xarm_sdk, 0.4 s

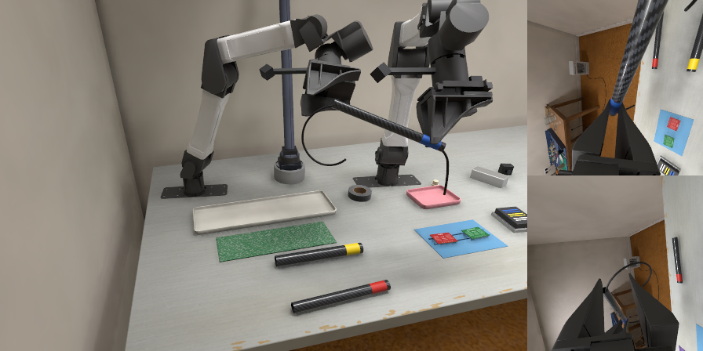R 358 -16 1148, 93 -16 -33, -35 -11 -93, 44. L 459 180 1103, 64 -7 -77, -77 2 -64, 15. Camera 989 -134 1325, -89 4 -46, 6 100 -3
right.set_servo_cartesian([358.1, -15.6, 1148.2, -109.5, -9.1, -96.8])
right.set_gripper_position(502)
left.set_servo_cartesian([459.3, 180.5, 1102.8, -140.3, -2.1, -93.6])
left.set_gripper_position(170)

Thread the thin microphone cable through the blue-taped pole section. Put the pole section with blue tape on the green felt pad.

right.set_servo_cartesian([340.6, -103.7, 1125.7, -124.0, 9.5, -101.4])
left.set_servo_cartesian([445.0, 170.0, 1084.4, -143.0, 1.3, -99.7])
left.set_gripper_position(56)
